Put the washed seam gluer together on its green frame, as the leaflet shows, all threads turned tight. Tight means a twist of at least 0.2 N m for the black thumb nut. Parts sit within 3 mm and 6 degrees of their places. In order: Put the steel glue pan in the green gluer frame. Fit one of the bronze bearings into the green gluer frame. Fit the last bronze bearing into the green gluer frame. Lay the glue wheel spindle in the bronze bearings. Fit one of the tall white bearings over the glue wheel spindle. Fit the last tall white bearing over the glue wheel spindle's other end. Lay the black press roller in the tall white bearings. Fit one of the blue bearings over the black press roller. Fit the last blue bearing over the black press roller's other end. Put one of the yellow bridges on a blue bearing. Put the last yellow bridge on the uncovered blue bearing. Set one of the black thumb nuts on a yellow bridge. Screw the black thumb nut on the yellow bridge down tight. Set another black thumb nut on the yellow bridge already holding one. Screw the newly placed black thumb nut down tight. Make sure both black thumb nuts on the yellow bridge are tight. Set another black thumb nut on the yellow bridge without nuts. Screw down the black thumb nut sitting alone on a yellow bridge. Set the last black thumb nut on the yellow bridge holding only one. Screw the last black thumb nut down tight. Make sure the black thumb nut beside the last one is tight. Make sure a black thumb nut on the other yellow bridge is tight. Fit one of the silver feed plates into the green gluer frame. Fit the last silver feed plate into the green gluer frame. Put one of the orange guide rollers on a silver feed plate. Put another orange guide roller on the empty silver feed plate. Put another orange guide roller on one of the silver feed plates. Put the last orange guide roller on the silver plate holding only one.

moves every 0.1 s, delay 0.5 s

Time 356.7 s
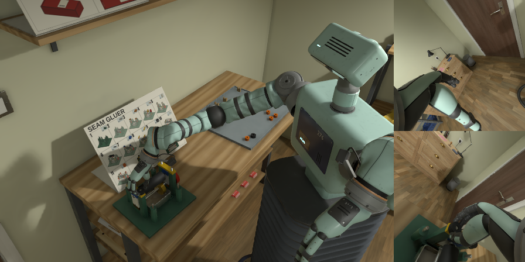C538 R451709437500600500410500455017t512525604i521555605m505555605e518679503 L556629332500600500584500555081t513510603i518411604m503410605e636618318

R502499502502539500500t502505499i500499500m500499500
Rt500501500i501501500m500501500
R501498502501489499500i500501500m500501500
R501498502500465499500t500499500i500502500m500502500e496518538
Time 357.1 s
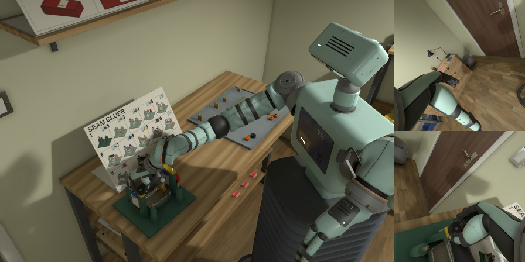C538 R451709437500600499406501535019t511523604i520554605m505555605e521679483 L556629332500600500584500555081t513510603i518411604m503410605e636618318

R502499502500451500500t500499500i500503500m500502500
R502499503500446500500t500498499i500504500m500503500
R502499502500446499500t501496500m500503500
R501499501500446499500t501497500i500502500
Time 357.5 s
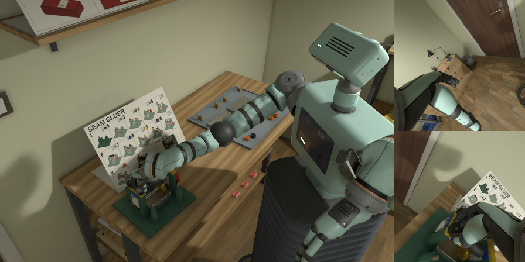C538 R451708437499600500430500572021t511522605i520555605m505556605e522673472 L555629332500600500584500555081t513510603i518411604m503410605e636618318

R501499500499446500500t501499500
R501499501499446500500
R500498502499447499500
R500497502499447499500t500501500m500499500
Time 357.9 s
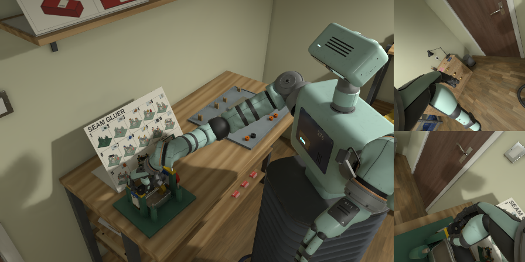C538 R451708438500600500400500504026t511520604i520559605m505559605e519680496 L555629332500600500584500555081t513510603i518411604m503410605e636618318

R500497501498450500500t500505500i500495500m500495500
R500498500499457500500
R500498501500462500500t500505500i500495500m500495500
R502498501500476500500t501504499i499499499m500498499
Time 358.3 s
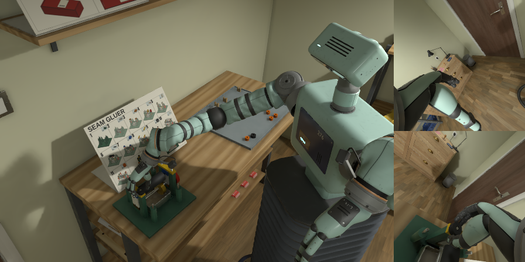C538 R451709437500600501429501430030t512518604i520560605m505560605e517676504 L556629332500600500584500555081t513510603i518411604m503410605e637618318

Rt501513496i499494498m500494497
R502498502500513500500t502519494i499492498m500493497
R501498503500532500500t502520493i499492498
R502498502500541500500t502517494i499493498
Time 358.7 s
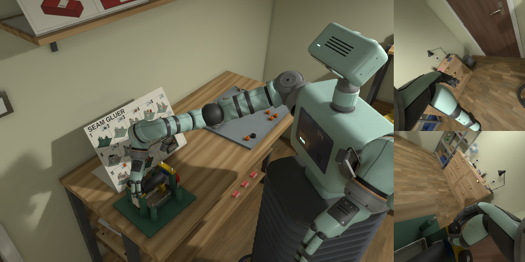C538 R450709438500600500492500400022t513522605i520557605m505556605e513665491 L555629332500600500584500555081t513510603i518411604m503410605e637618318

R503498501500547500500t503519493i498491497m499492496
R502498501500551500500t504520493i498490497m499490496
R502498500500553500500t504521493i498489497
R502498500500554501500t504521492
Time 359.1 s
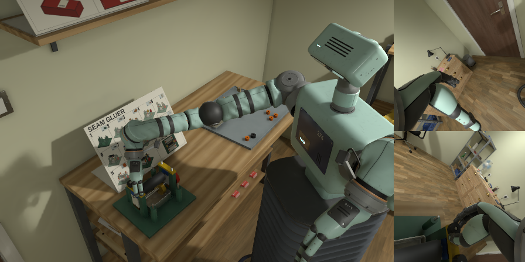C538 R450709437500600500491500400019t512524604i520555605m506555605e514669497 L555629332500600500584500555081t513510603i518411604m503410605e637618318

R501498500500554501500
R501498500500553500500t504519493i499490497
R500498500500553500500t504518494m500491497
R500498500501554501500t504517494m500492497
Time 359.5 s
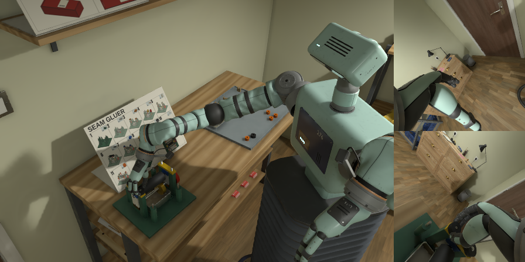C538 R451709438501600501427501432018t512525604i520556605m505555604e517676506 L555629332500600500584500555081t513510603i518411604m503410605e637618318

R500498501501554500500i498492497m500493497
R500498501501547500500t503517495i499493498m500494498
R501498501502527500500
Rt504518494
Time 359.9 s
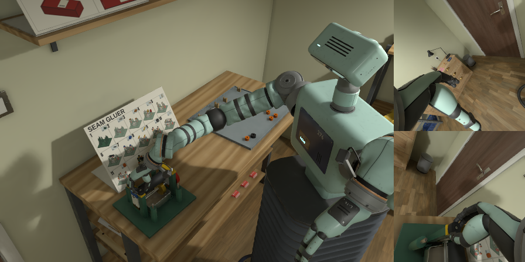C538 R451709438501600499400501506018t512525604i520556605m505555604e518678493 L556629332500600500584500555081t513510603i518411604m503410605e636618318

R501498502t505516494
hold
Rt503510497i499496499m500496498
Rt500503500i500499500m500499500
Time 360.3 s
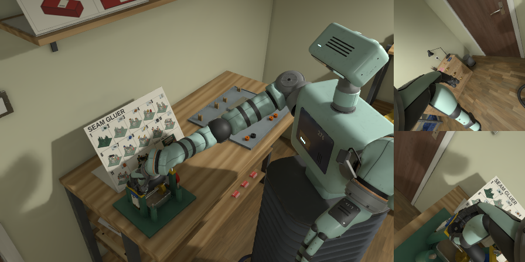C538 R451708437501600499429501571018t511524604i520555605m505555605e520671473 L556629332500600500584500555081t513510603i518411604m503410605e636618318

R500498501500492500500t499500500i500501500m500501500
R500498501499472500500t499499500i500501500m500502500
R501498502499455500500t500499500i500502500m500502500
R502499503500448501500t500498500i500503500m500502500
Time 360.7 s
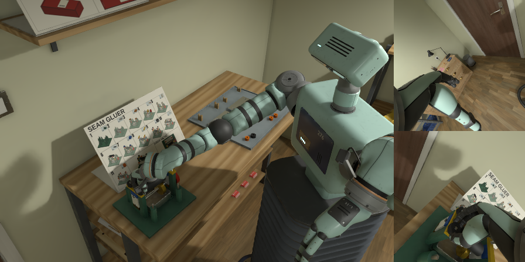C538 R451709437500600500431500573018t512524604i521555605m505555605e521671473 L556629332500600500584500555081t513510603i518411604m503410605e636618318

R501499503500446500500t500497500m500503500e494503551
R501499502500446500500i500501500m500502500
R501498501499446500500t501498500i500501500m500502500
R501498501499446500500
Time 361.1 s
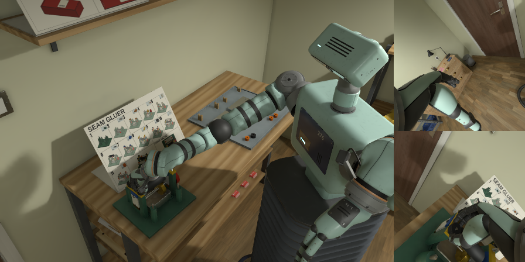C538 R450708437501600500414501550022t511522604i521556605m505557605e520677485 L555629332500600500584500555081t513510603i518411604m503410605e636618318

R500498502499447500500i499501500
R499498502499447500500t501500500
R499498502499449500500t501504500i500497500m500496500
R500498501499455500500
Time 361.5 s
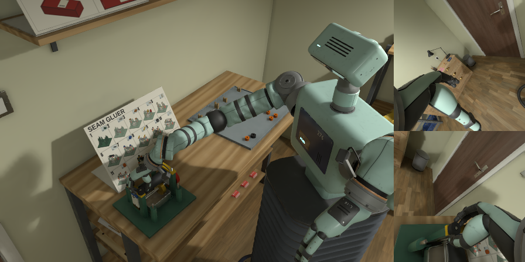C538 R451709437500600501404500471028t511519604i521559605m505560605e518678504 L555629332500600500584500555081t513510603i518411604m503410605e636618318

R500498500500460500500t500504500i500496500m500495500
R502498500500469500500t500503500i500501500m500496500
R503498501500485500500i499499500m500499500
R501498502500505501500t501513497i499494499m500495498
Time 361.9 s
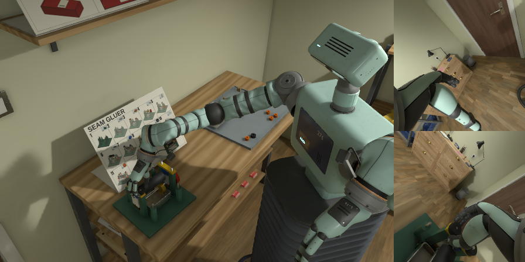C538 R451709438500600501455501411029t512518604i520560605m505560605e515672502 L556629332500600500584500555081t513510603i518411604m503410605e636618318

R501498503501525501500t502523492i499489497m500491496
R502498502500537500500t503525490i499489496m499490495
R502498501499545500500t503525491i498487496m499488495
R502498501499550500500t504523491
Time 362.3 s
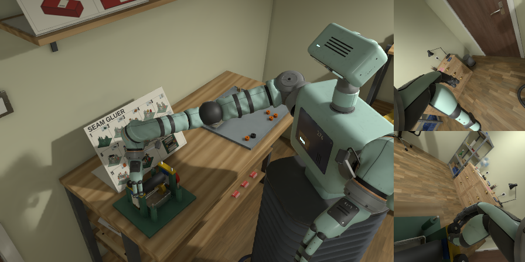C538 R451709437501600500506500400022t513521604i520557605m505555605e513662489 L555629332500600500584500555081t513510603i518411604m503410605e636618318

R502498500499552500500t503522492i498488497
R501498500500553500500t503520493i498489497m500489496
R501498500500553500500t503518494i498490497m500491497e502507481
R501498501500553500500t503515495i499492497m500493497
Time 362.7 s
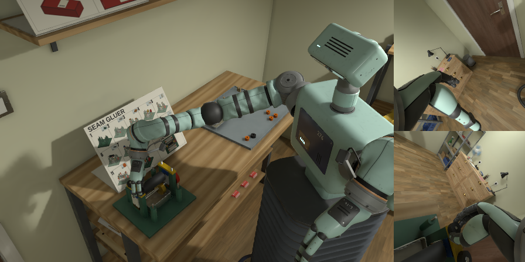C538 R450709438500600501466501406017t512525604i520555605m505555605e515672504 L555629332500600500584500555081t513510603i518411604m503410605e636618318

R501499501500554500500t502513496i499493498m500494498
R500498501500554500500t502511497i499494499
R500498501501554500500t502512497
R500498501501552499500t502512497m500495498
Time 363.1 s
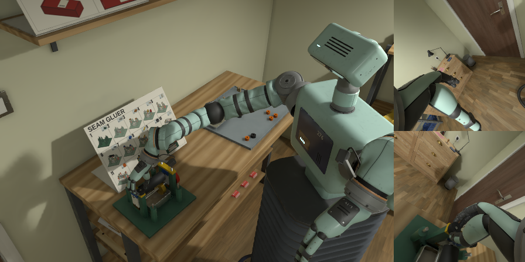C538 R451709437500600500409500459018t512525604i520555605m505554605e517676504 L556629332500600500584500555081t513510603i518411604m503410605e636618318

R502499501501534499500t501506498i500499499m500498499
R503499501502511500500t501501500i500501500m500501500
R501498502501484500500t501499500i500502500m500501500
R501498502500460500500t501498500i500502500m500502500e494515544
